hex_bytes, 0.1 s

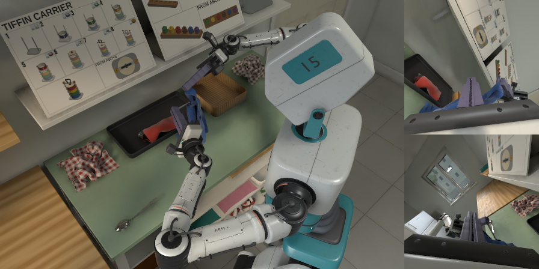R -49 787 939, -62 15 -77, -42 77 48, 2. L -92 865 900, -36 0 93, 32 -94 12, 2. Base. Camera 1942, 0 74 67, 100 0 0

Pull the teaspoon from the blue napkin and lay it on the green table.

7F1819790800800800FFE800800800800800800FFF800800800
